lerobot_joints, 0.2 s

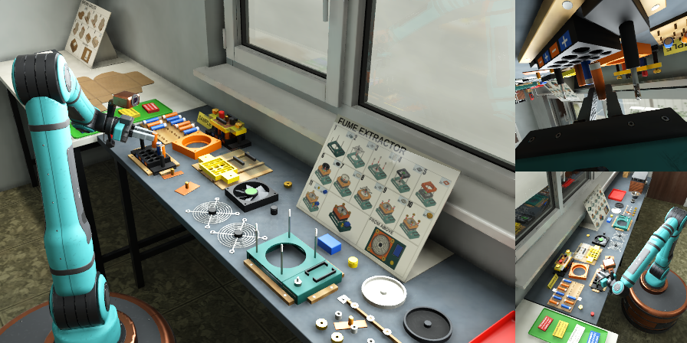R joints -80 8 120 -70 85 129, 360 512 89, 90 -30 -32, 31 95 0, 17. Base. Camera 180 -1197 894, 27 83 -49, 95 -32 -2
{"j1.pos": -80.4, "j2.pos": 7.5, "j3.pos": 120.3, "j4.pos": -70.2, "j5.pos": 85.3, "j6.pos": 128.6, "grip.pos": 15, "forward.pos": 0.0, "left.pos": 0.0, "turn_left.pos": 0.0}

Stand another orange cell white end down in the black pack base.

{"j1.pos": -82.4, "j2.pos": 5.4, "j3.pos": 124.3, "j4.pos": -75.5, "j5.pos": 85.2, "j6.pos": 130.2, "grip.pos": 0, "forward.pos": 0.0, "left.pos": 0.1, "turn_left.pos": 0.0}
